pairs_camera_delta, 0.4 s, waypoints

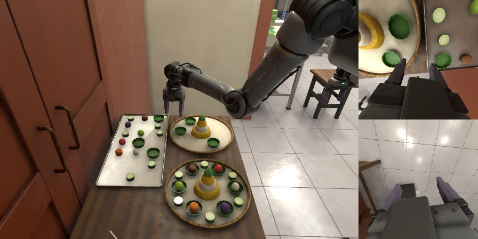R 817 -105 1264, 0 83 55, 97 -13 20, 94. L -26 -36 1134, -2 85 52, -95 -18 26, 63. Base. Camera 1462, 0 -83 -55

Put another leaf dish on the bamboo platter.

R: position x=+0 y=+0 z=+0 | L: position x=-78 y=+2 z=+14 rotation rx=-6.0 ry=+13.6 rz=+12.2 grip=+4 | base forward=+0 left=+0 turn_left=+0.0
